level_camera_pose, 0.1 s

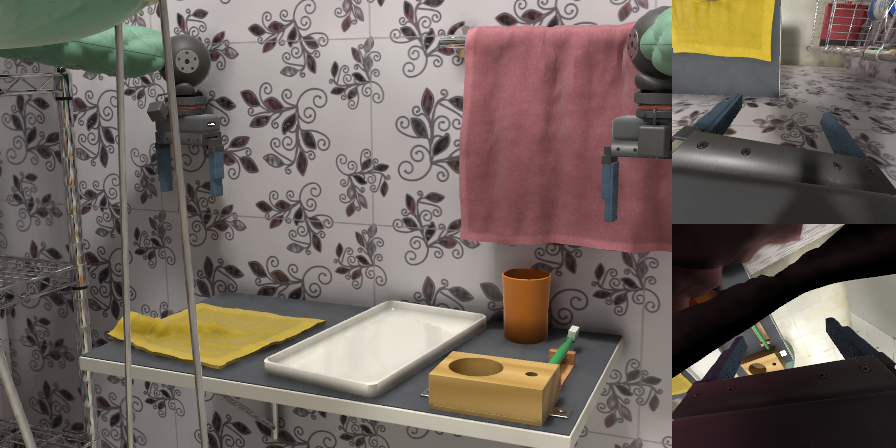R 393 205 1070, 0 100 0, 80 0 -60, 110. L -251 212 1477, 0 100 0, -80 0 60, 110. Camera 410, 0 19 98, 100 3 0
R598551518500600500580500440110 L437553619500600500420500560110

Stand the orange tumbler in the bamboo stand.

R598551518500600500580500440095
